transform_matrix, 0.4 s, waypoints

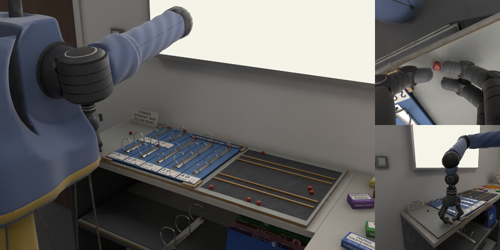R 488 196 808, 6 -3 -100, 48 88 0, 12, tips 0 -19 159, 15 16 160, -15 17 160. Base. Camera -736 -1113 1599, 77 52 -36, 56 -83 -1
matrix: -0.877 0.477 0.059 0.488 0.476 0.879 -0.030 0.196 -0.066 0.002 -0.998 0.808; gripper: 0.012; thumb: 0.000 -0.019 0.159; index: 0.015 0.016 0.160; middle: -0.015 0.017 0.160
base: 0.000 0.000 0.000

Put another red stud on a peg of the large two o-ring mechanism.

matrix: -0.877 0.477 0.060 0.488 0.476 0.879 -0.030 0.196 -0.067 0.002 -0.998 0.802; gripper: 0.000; thumb: 0.000 -0.015 0.158; index: 0.015 0.009 0.160; middle: -0.015 0.008 0.160
